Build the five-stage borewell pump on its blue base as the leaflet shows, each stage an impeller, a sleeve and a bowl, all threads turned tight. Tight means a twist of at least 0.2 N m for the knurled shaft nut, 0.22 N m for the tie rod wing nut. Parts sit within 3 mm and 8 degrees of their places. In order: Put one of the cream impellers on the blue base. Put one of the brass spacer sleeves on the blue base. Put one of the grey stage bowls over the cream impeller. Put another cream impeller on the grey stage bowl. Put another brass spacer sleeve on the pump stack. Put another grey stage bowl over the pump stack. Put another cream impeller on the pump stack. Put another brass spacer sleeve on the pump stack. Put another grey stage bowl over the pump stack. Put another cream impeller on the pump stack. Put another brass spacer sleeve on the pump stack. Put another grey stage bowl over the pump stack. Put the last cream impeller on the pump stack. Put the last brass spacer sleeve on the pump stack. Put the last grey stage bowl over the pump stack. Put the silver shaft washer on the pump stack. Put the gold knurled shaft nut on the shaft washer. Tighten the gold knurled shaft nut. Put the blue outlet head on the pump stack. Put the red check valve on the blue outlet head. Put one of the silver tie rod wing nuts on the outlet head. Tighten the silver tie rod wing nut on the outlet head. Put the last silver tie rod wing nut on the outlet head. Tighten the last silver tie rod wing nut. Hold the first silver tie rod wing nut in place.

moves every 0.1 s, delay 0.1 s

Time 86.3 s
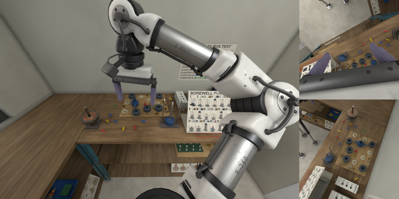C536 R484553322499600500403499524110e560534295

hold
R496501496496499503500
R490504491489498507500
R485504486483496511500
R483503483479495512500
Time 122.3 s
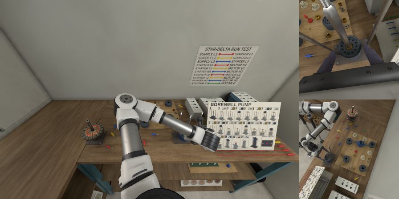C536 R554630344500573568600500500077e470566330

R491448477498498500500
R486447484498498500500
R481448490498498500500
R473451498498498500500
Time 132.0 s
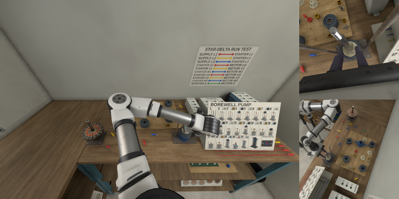C536 R554620344501582558600500499032e466560327

R500443490
R500446509
R499454527e495487493
R499470544e495498497
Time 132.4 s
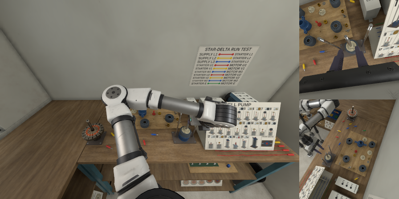C536 R554599343500582558600500499032e464551324

R499487554500499500503
R500505558
R500518557500500500500
R500527554
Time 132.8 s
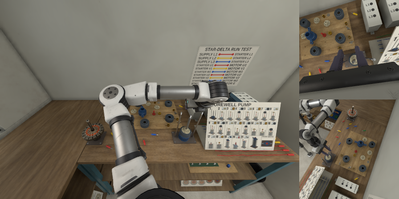C536 R554594361500582557600500501032e464553325

R499533551
R498537548
R498540546
R498542544
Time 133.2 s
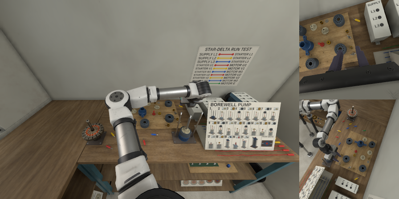C536 R554608384500582557600500500035e466563328

R498544543
R498545542
R497545542
R496545542
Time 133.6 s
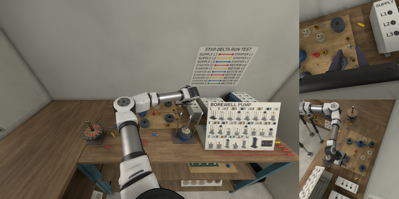C536 R553623399500582557600500500035e469571331

R496543540
R497537534
R498528526
R499516514
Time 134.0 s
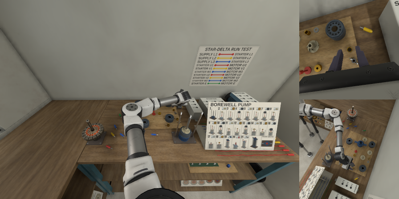C536 R552640415500582557600500500035e475581333

R500506505
R500501500
hold
hold
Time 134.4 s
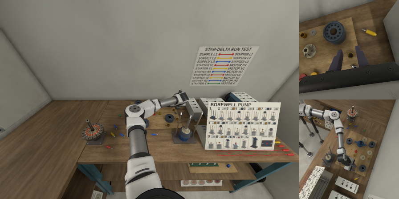C536 R551644419500582557600500500035e477583333

R500508498
R500515496
R500519496
R500516498
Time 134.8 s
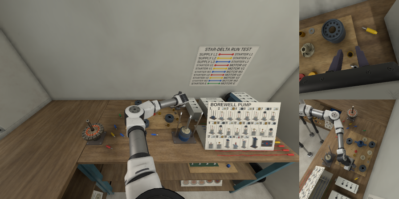C536 R551647418500582557600500500035e477585333

R499510500
hold
hold
R500499500500500500473
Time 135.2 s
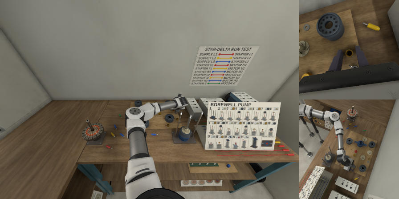C536 R551651417500582557600500500035e477587333

hold
hold
hold
hold
hold
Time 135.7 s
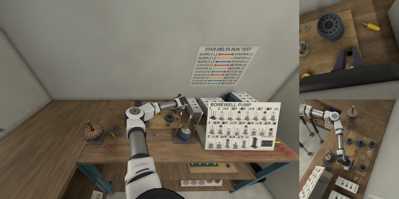C536 R551651417500582557600500500018e477587333

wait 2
R500489498
R501477494
R501465483
R501460472
R501458464
